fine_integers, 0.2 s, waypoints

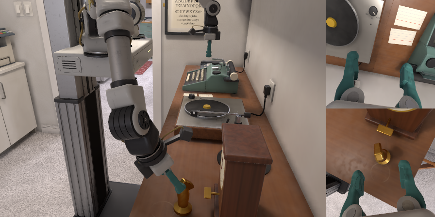R 341 -509 115, 39 30 -87, 61 -79 0, 60. L 412 221 271, 0 0 -100, 0 100 0, 72. Camera 404 -990 502, -16 90 -40, 99 17 0
34126,-50875,11458,-27287,-9361,-7259,6000,41204,22050,27145,18,31408,3,7200

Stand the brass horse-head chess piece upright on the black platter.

35457,-49684,8280,-27284,-9360,-7256,6000,41219,22039,27143,0,31427,15,7200
